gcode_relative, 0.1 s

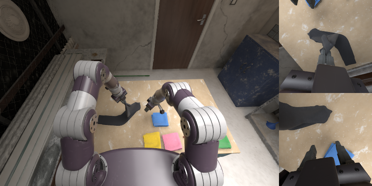R 508 -76 971, 20 23 -95, 72 -70 -2, 60. L 509 117 1057, 12 -17 -98, -73 65 -20, 5. Base. Head 0 52. Camera 19 0 1783, 62 0 -79, 0 -100 0

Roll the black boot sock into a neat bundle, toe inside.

T2 G91 G1 X-1.4 Y2.6 Z-0.4 A-0.1 B0.1 C-0.2 S6.7
